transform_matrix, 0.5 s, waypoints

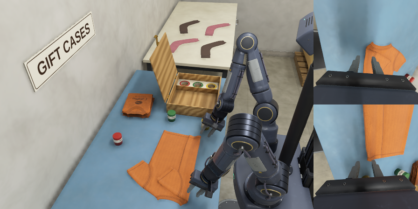R 337 -196 63, 37 0 -93, 93 -1 37, 36. L 347 189 62, 41 0 -91, 91 0 41, 35. Base. Camera 280 912 1113, 22 -76 -61, -97 -25 -5
right matrix: 0.006 0.928 0.373 0.337 1.000 -0.007 0.000 -0.196 0.002 0.373 -0.928 0.063; gripper: 0.036
left matrix: 0.003 0.912 0.411 0.347 1.000 -0.002 -0.003 0.189 -0.002 0.411 -0.912 0.062; gripper: 0.035
base: 0.000 0.000 0.000

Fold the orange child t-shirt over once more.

right matrix: 0.023 0.964 0.266 0.396 1.000 -0.023 -0.005 -0.201 0.001 0.267 -0.964 0.070
left matrix: 0.002 0.956 0.294 0.427 1.000 -0.003 0.004 0.165 0.005 0.294 -0.956 0.077; gripper: 0.038
